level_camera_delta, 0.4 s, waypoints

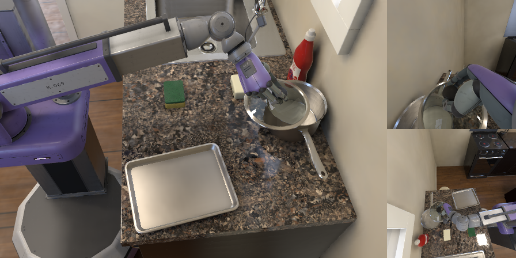R 225 700 629, 69 72 3, 8 -4 -100, 32, tips 16 25 122, 23 73 123, 6 72 123, -8 29 65, -16 31 56. Camera 892, 0 81 59, 100 0 0

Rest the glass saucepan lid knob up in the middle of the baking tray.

R419511445500530501485t501516495i500497499m499486495r500500499l500500501
